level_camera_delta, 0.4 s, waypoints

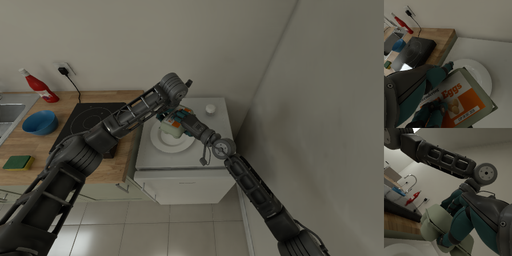R -56 519 382, -54 62 56, -52 -78 35, 61, tips 15 7 124, 21 84 125, 4 83 125, -12 78 122. L -78 550 424, 30 94 -16, 81 -35 -47, 0, tips 64 -96 79, 23 -80 105, 5 -84 111, -14 -78 106. Base. Head 15 55. Camera 766, 0 82 57, 100 0 0

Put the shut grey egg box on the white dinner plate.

R473499550500500500497t499503500i500499500m500500500r500500500 L473499549500500500500t500500500i500502499r500500500
